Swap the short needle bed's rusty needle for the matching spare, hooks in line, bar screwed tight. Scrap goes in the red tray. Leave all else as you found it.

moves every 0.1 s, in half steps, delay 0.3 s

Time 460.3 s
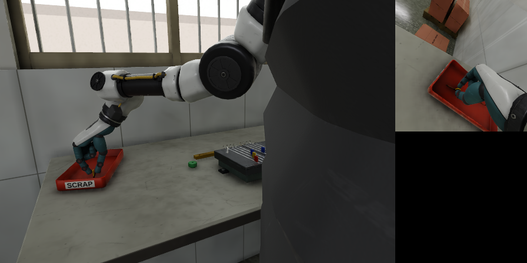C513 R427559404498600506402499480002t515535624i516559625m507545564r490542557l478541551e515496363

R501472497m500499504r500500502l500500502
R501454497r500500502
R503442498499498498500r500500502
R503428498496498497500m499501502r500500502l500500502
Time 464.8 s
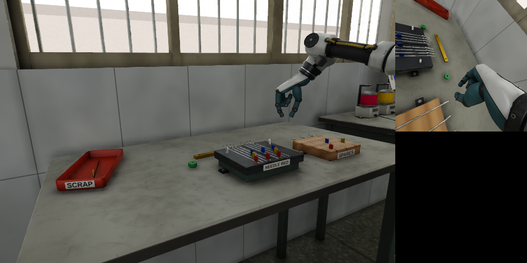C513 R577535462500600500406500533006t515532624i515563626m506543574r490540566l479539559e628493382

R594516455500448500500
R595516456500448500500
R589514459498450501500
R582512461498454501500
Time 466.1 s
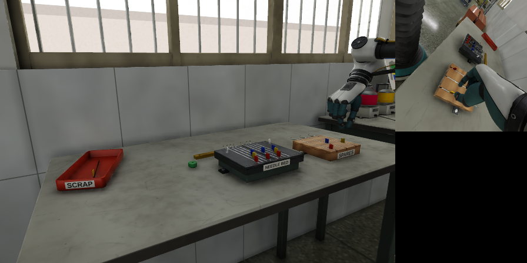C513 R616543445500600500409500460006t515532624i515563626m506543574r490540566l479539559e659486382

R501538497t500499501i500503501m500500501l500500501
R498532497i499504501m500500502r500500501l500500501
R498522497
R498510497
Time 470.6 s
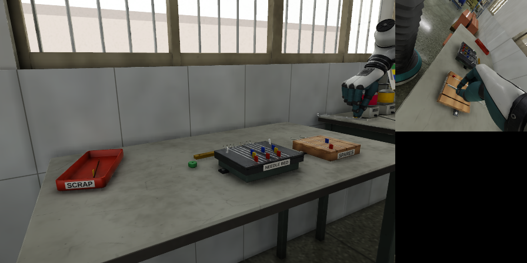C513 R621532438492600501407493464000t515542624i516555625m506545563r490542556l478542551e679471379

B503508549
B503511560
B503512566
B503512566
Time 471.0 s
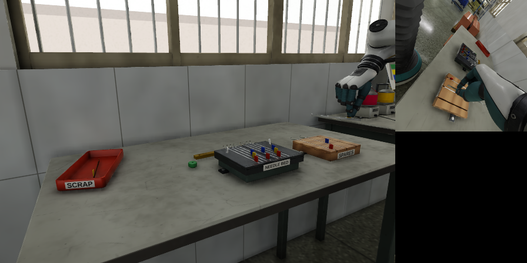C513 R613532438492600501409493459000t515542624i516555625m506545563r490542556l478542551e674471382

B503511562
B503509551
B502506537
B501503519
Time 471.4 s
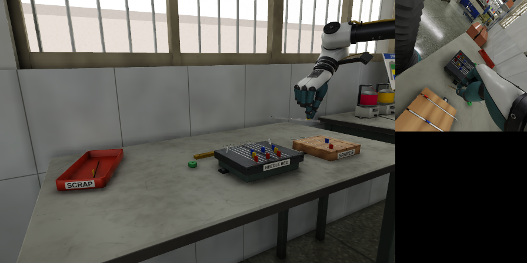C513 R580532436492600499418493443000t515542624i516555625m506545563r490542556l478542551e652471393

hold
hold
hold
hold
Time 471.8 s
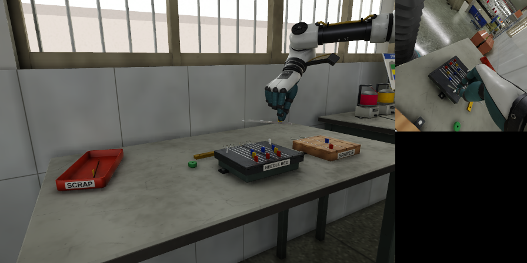C513 R561532432492600498425493434000t515542624i516555625m506545563r490542556l478542551e637471397

hold
hold
hold
hold
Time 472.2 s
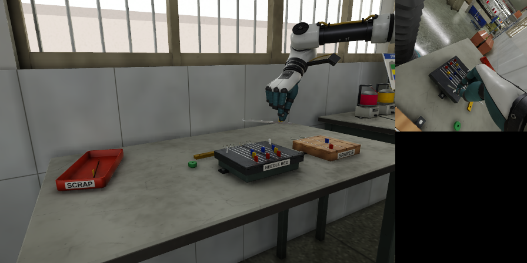C513 R562532433492600498425493434000t515542624i516555625m506545563r490542556l478542551e637471397

R488498482499508498500
R472500463496518497500
R452504439493530495500
R439504424490538494500
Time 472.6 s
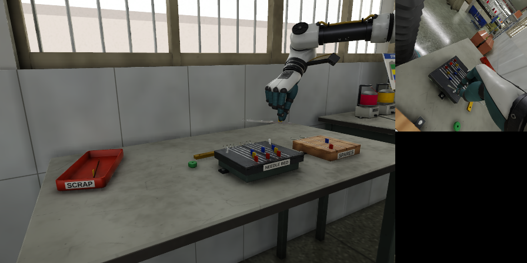C513 R561532432492600499425493434000t515542624i516555625m506545563r490542556l478542551e637471397

R434508418488542495500
R439510424490540494500
R455520445491530496500
R472528465495518498500
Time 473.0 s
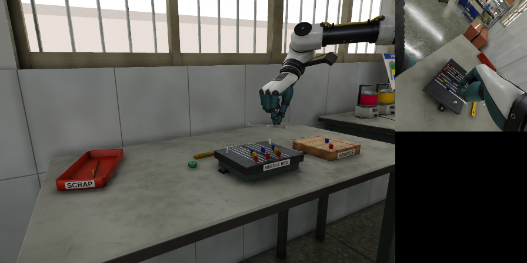C513 R553533422495600495414493449000t515542624i516555625m506545563r490542556l478542551e639474394

R487534484
R496532493
R501520497
hold
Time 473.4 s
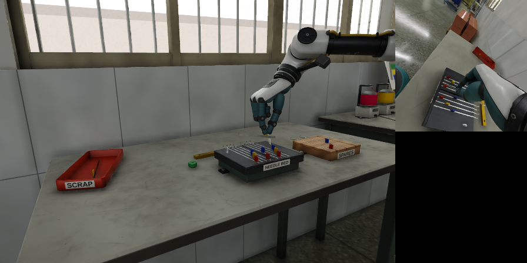C513 R544538410496599490405493469000t515542624i516555625m506545563r490542556l478542551e637486387

hold
Rt502508497m500500499r500501499
hold
hold
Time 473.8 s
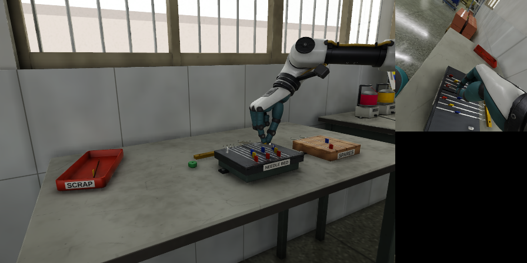C513 R544542409496599490405493470000t515542624i516555625m506545563r490542556l478542551e636489384

R497498499
hold
R497498499
hold
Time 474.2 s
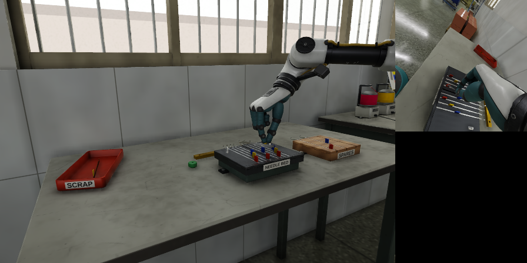C513 R544542409496599490405493470000t515542624i516554625m506545563r490543556l478542551e636489384

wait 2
R498498497500498500500
R497500495503494501500
R499504494503494501500
R500508496
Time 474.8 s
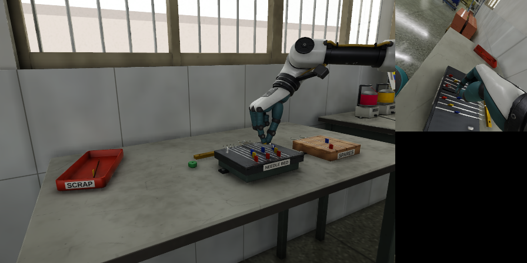C513 R544543410496599490405493469000t515542624i516554625m506545563r490543556l478542551e636490383

R501510497
R499506498
R499504498500498500500
R499500498500494500500
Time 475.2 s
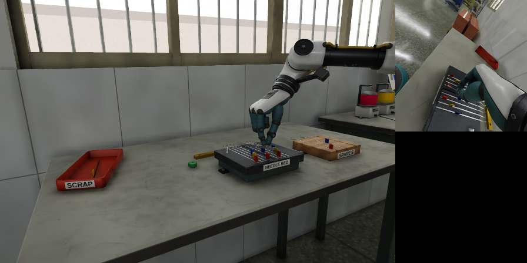C513 R544544409496599491406493466000t515542624i516554625m506545563r490543556l478542551e635491383

R499500498500490500500
R497498499500490500500
R499500498500490500500
R499498498500490500500
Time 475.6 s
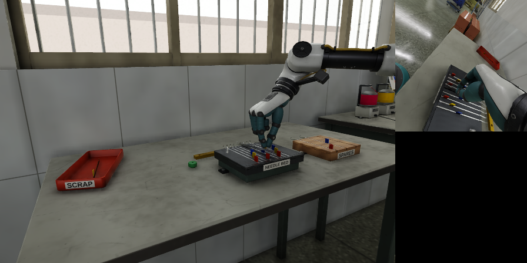C513 R544545409496599490407493464000t515542624i516554625m506545563r490543556l478542551e634492382

R499498498500492500500
R499498498500498500500
R499500498500506500500
R499500498500512500500
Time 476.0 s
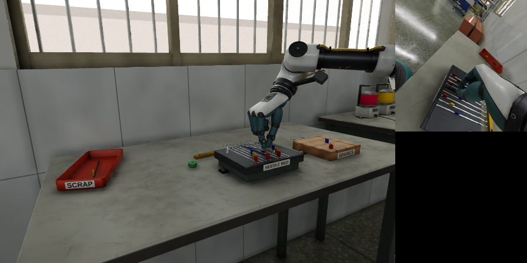C513 R544546409497599490410493457000t516542624i516554625m506545563r490543556l478542551e632493382

R499498498500514500500
R501498497500514500500
R499498498500514500500
R501500497502514499500
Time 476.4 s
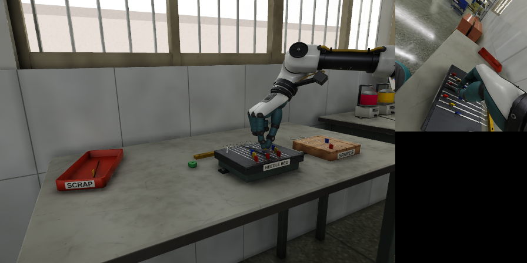C513 R544546409496599490408493462000t516542624i516554625m506545563r490543556l478542551e632493382

R498500497503510501500
R499504498501502502500
R499506498500494500500
R499506498502490499500
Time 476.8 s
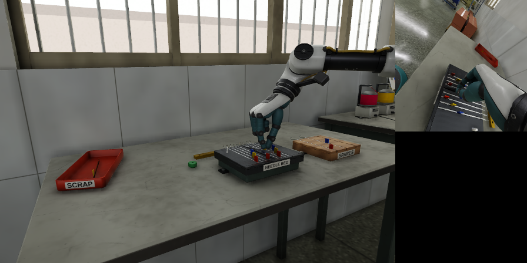C513 R544546409496599490405493470000t515542624i516554625m506545563r490543556l478542551e635492381

R498504497503490501500
R499504498503494501500
R499504498503496501500
R499504498503498501500t500509497
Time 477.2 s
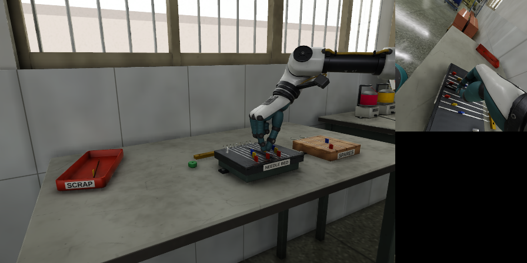C513 R544548409496600491406493468000t515542624i516554625m506545563r490543556l478542551e634493380

R501504497504498503500
R500504496504500503500
R502502495504500503500
R501500493504500503500
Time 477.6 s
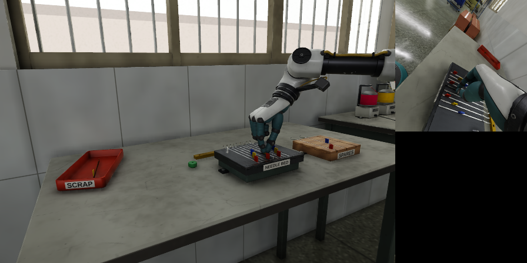C513 R544549409495600493407493464000t515542624i516554625m506545563r490543556l478542551e633494380

R502500492505500502500
hold
hold
hold
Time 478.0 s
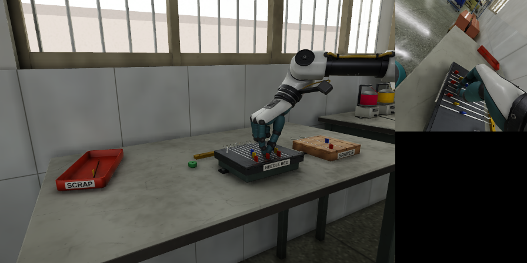C513 R544550408493600496407492464000t515542624i516554625m506545563r490543556l478542551e635494379

hold
Rt501508497
Rt501504499i501495498
Rt500499500i500501500
Rt500498500i500502500
Rt500496500i500504500
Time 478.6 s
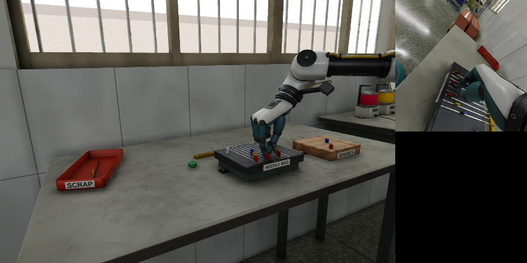C513 R544550408493600497407492464000t515542624i516554625m506545563r490543556l478542551e636494378

Rt500492500i499507500m500499503r500498502l500499502
Ri499505500m500499504r500499504l501498503
Rt500494500m500497506r500497505l501498505
Rm500500507r500499506l500500504
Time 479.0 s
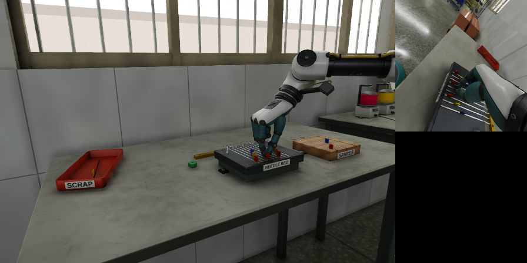C513 R544550408493600497407492464000t515539624i516557625m506545563r490543556l478542551e636494378

R500488500t500495501m500500505l500500502
R500472500r500501503l500500502
R498458501500502500500t500499500m500500502r500500502
R497448502501506497500t500501500m500500502r500500502l500500502
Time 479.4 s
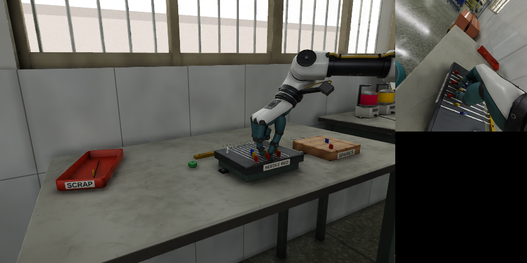C513 R544550408493600497407492464003t515534624i515562625m506542569r490540561l478540556e635494378

R491444509502520495500r500500502
R485438522502538492500m500501502l501500501
R482444529502544492500
R482454526502542492500
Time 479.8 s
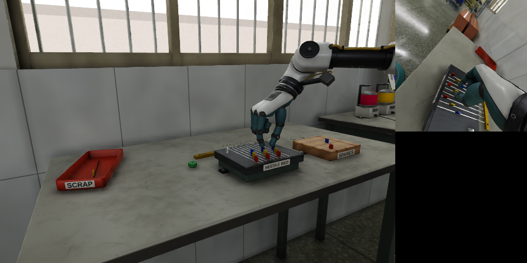C513 R544545409493600497407492465006t515531624i515562625m506543572r490540565l478540558e638490382

R486472517501530493500l500499501
R492486507
hold
hold
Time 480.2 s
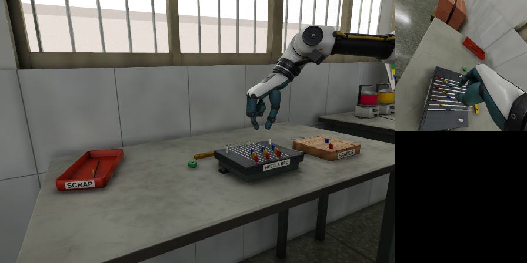C513 R541533414498600500400498492006t515532624i515562625m506544574r490540566l479540559e638488384

hold
hold
hold
R498500497
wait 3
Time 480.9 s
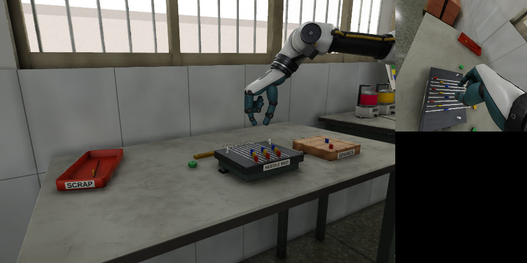C513 R541532415500600500400500498006t515532624i515562625m506544574r490540566l478539560e637489384

hold
Rt500495501i500507502m499500505
Rt500481503i500521503m499505523
Rt500466501i503532501m498528543
Rt500463497i506534497m498550542
Ri506524496m500551525
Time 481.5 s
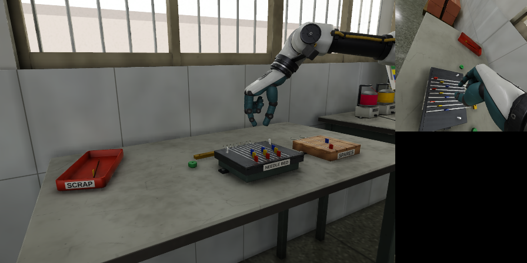C513 R541532415500600500400500498007t515531625i515563626m506544576r490540566l478539560e636489384

Rt500487497i506512497m503533506
Rm502518501
hold
Rm501504500
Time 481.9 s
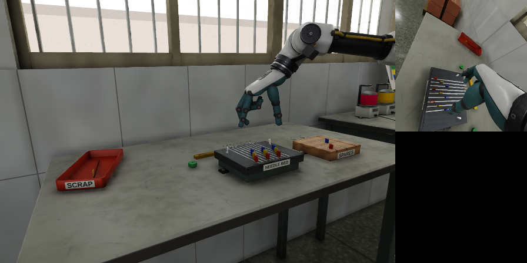C513 R541532415500600500400500498088t515493624i520602625m504589625r490540566l478539560e636489384

Rt500506501i500496501m501497499
R492500507500510500500t500517501i500488501m500488499
R483502519500520500500i500487501m500488500
R474504528500528500500t500512500i500489500m500487500
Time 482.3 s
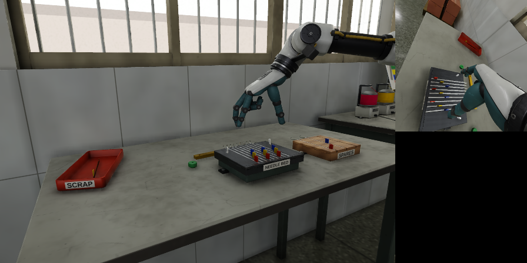C513 R541532415500600500400500498096t515488623i524606624m506606626r490540566l478539560e636489384

R472504532500532500500t500514500i500489500m500487501
R471506534502534499500t500515500i500489500m500488500
R472506536502534499500t500514500i500489500m500488500
R471506534502534499500t500504500i500489500m500488500
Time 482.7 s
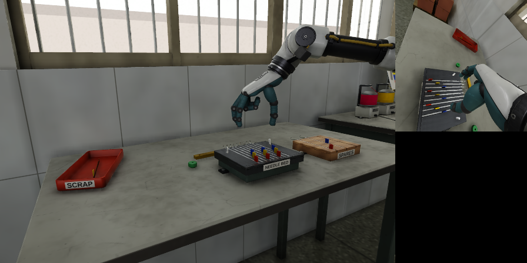C513 R539532417500600499400500507075t515504624i524593626m506594625r490540566l478539560e632494381

R473504533500534500500t500502500i500493500m500495500
R473506533501534502500t500502500i500494500m500495500
R471504534503534501500m500497500
R471506534502534499500t501501500m500498500
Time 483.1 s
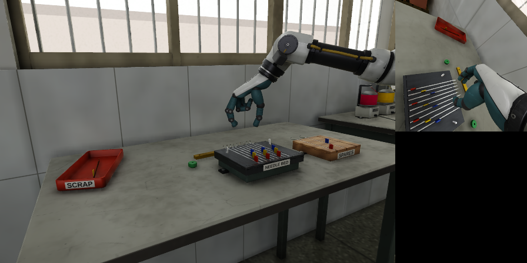C513 R532534426500600499405501533042t515520624i524578626m506577625r490540566l478539560e621500376

R473504533502534499500t501507499i499495499m500496499r500500498l501501498
R473504533502534499500t500501500i500499500m500499500r500499500l501500500
R471504534502534499500r500500501
R473506533500534500500r500500501l500500501
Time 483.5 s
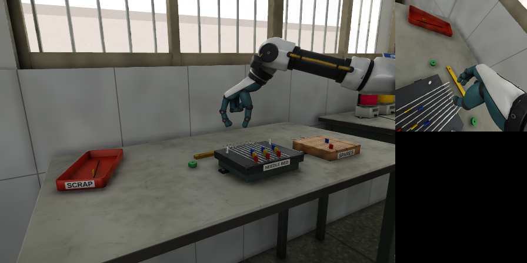C513 R527536432500600499414500552036t515521624i524572626m506572625r490540566l478539560e609504373

R473508533501534502500i500501500m500501500
R474512531503532501500
R474516528502530499500
R480524522502526499500
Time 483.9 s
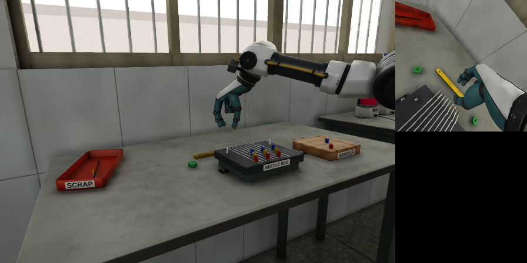C513 R522538440500600499429501570033t515523624i524570626m506571625r490540566l479539560e596504371

R486532517502520499500
R493538508
R497540504501504502500
R499538498
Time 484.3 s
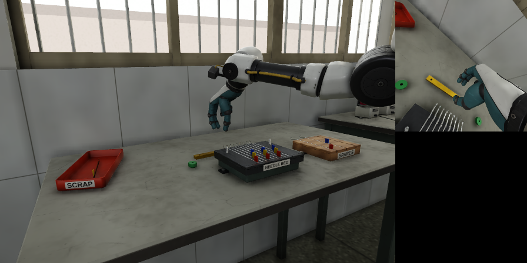C513 R516542447500600499448501585034t515522624i524571626m506571625r490540566l479539560e585502370

R501534497
R501520497
R501506497
hold
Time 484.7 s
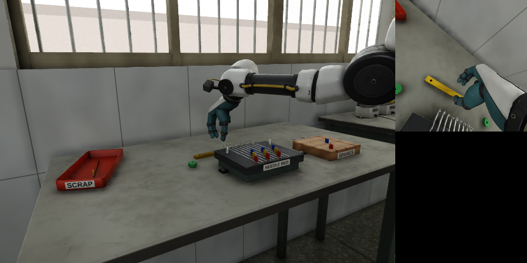C513 R515550448500600500452500588034t515522624i524571626m506571625r490540566l479539560e582502369

hold
hold
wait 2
R503494498
hold
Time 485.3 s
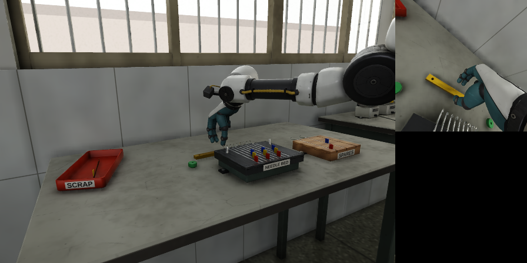C513 R515554448500600500452500588034t515522624i524571626m506571625r490540566l479539560e582502368

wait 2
R501510497t500501500i500499500m500499500
R501524497
R501530497
R501524497502500499500
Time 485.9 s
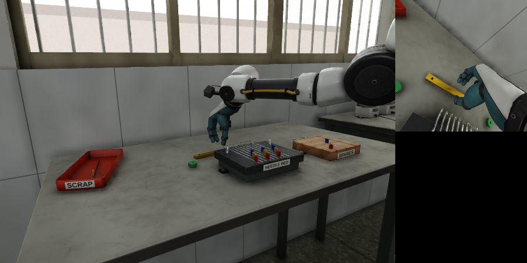C513 R515554448500600500452500588034t515522624i524571626m506571625r490540566l479539560e582502369

R501522497
R501518497
R501510497
hold
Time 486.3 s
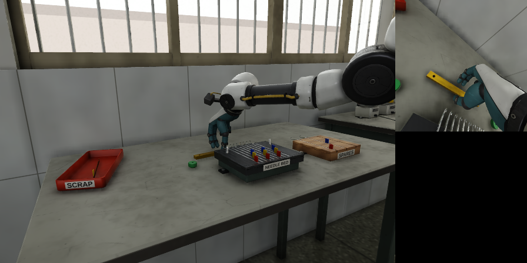C513 R515559448500600500452500588032t515523624i524570626m506571625r490540566l479539560e581502368

hold
Rt500505500i500495500m500495500
hold
Ri500494500m500495500
Rt500505500i500494500m500495500
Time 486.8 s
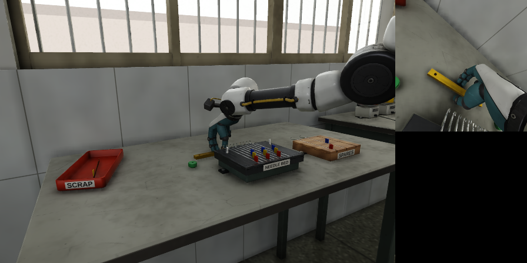C513 R515562448500600500452500588032t515523624i524570626m506571625r490540566l479539560e580501368

Rt500505500i500494500m500495500
Rt500505500i500494500m500495500
Rt500505500i500499500m500499500
Rt500501500i500498500m500499500
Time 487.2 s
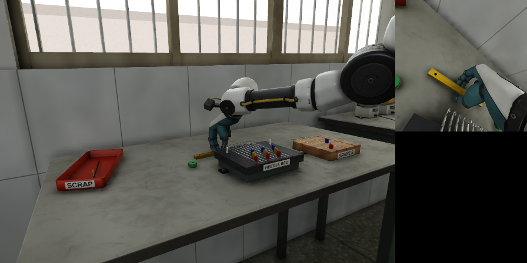C513 R515562448500600500452500588022t515527625i524564626m506564625r490540566l479539560e580501368

Rt501509497i499494498m500496498r500500499l500500499
Rt502517494i498489496m499491496r500500497l500500497
Rt502522492i498486495m499488495l501500497
Rm499489495r500500497
Rt502522492r500500497l501501497
hold
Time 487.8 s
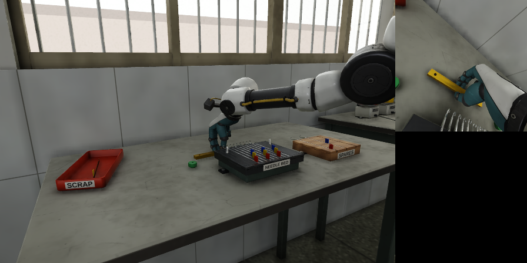C513 R515562448500600500452500588013t515532624i524560626m506561625r490540565l478539559e580501368

Rr500500497l500500498
Rr500500497l500500498
R501488497
R501472497r500501497l500501498
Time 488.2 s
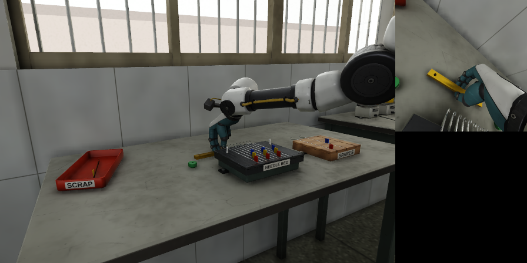C513 R515562448500600500452500588012t515532624i524560626m506560625r490540562l479540555e580501368

R500444500
R498412501
R509400488r500501499l500501499
R527410467500502500500
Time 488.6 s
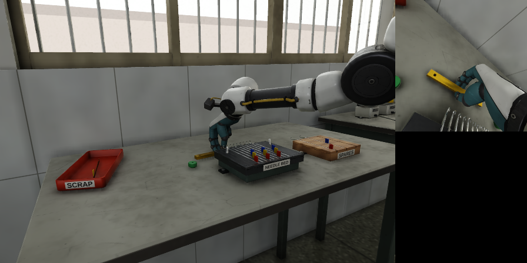C513 R515561448501600500452500588012t515532624i525559626m506560625r490540558l479540553e581502368

R547442441
R561470425500504500500r499501499
R569490418
R567496419
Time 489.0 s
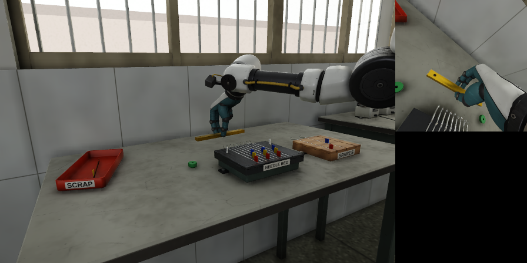C513 R517545446500600500453500588012t515532624i525559626m506560625r490541557l478541551e587504368

R556500432497502499500
R539502451
R521504472
hold
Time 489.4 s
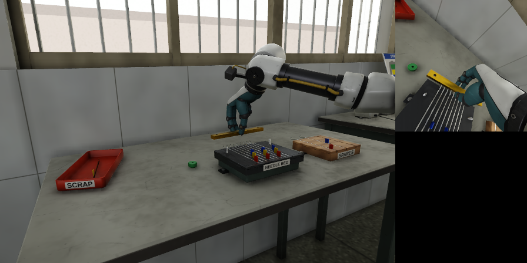C513 R530542431500600501454499589012t515532624i525559626m506560625r490542556l478542551e603510360

hold
hold
hold
hold
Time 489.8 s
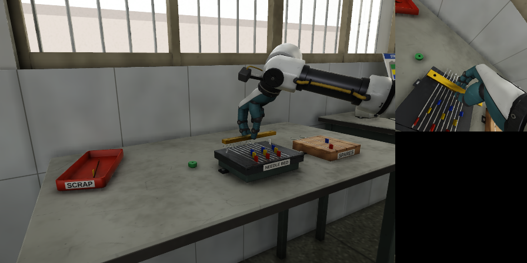C513 R536543424500600499455501589012t515532624i525559626m506560625r490542556l478542551e610512356

hold
hold
R499496498
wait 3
R499500498502504499500
R497506499502506499500t503522492i497487495m500490496r500501500
R497508499
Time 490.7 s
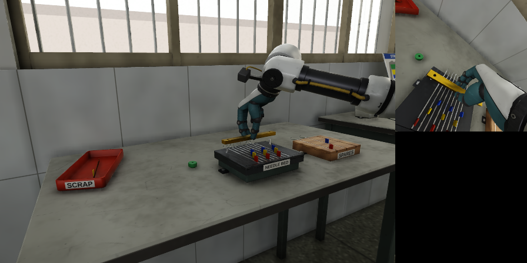C513 R536543424500600499455501589012t515532624i525559626m506560625r490542556l478542551e610512356

R499508498500502500500
R501506497
R501508497
R501508497
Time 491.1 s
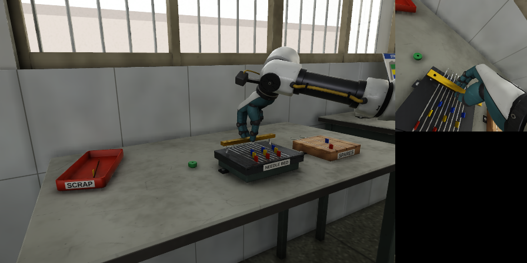C513 R535545425501600500457500590012t515532624i524559626m506560625r490543556l478542551e608512355

R498510497
R499512498
R499512498
hold
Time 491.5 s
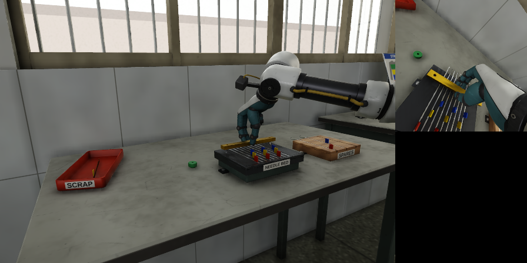C513 R535548425501600500458501591012t515532624i524559626m506560625r490543556l478542551e608513354

R501498497
hold
hold
R499496498t502512497i499493498m500495498
